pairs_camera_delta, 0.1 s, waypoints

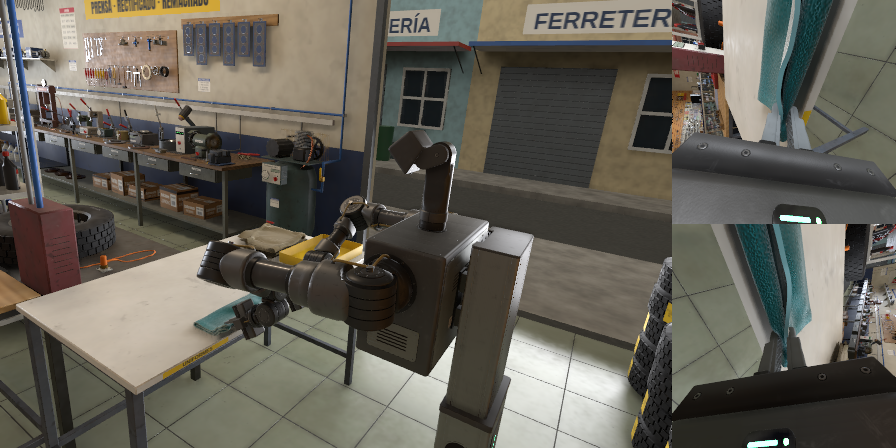R -217 276 1512, -74 34 58, -40 -92 3, 9. L -338 323 1329, -74 34 58, 40 92 -3, 10. Base. Camera 757, 7 -95 -29

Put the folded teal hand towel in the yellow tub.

R: position x=-3 y=-20 z=-4 rotation rx=-1.6 ry=+0.6 rz=-2.3 grip=-5 | L: position x=-3 y=-21 z=-4 rotation rx=-1.5 ry=+0.5 rz=-2.0 grip=-5 | base forward=+0 left=+0 turn_left=+0.0
